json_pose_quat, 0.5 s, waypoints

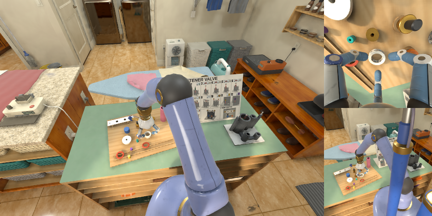R 511 163 33, 0 0 -100, 67 -74 0, 51, tips 0 -33 134, 29 17 134, -29 17 134. Base. Camera 20 140 750, 69 -9 -72, -13 -99 0
{"arm": {"position": [0.511, 0.163, 0.033], "rotation": [0.001, 0.934, 0.357, -0.002], "gripper": 0.051, "thumb": [0.000, -0.033, 0.134], "index": [0.029, 0.017, 0.134], "middle": [-0.029, 0.017, 0.134]}, "base": [0.000, 0.000, 0.000]}

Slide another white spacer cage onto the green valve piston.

{"arm": {"position": [0.509, 0.162, 0.014], "rotation": [0.000, 0.934, 0.357, -0.007], "index": [0.029, 0.017, 0.135], "middle": [-0.030, 0.017, 0.135]}}
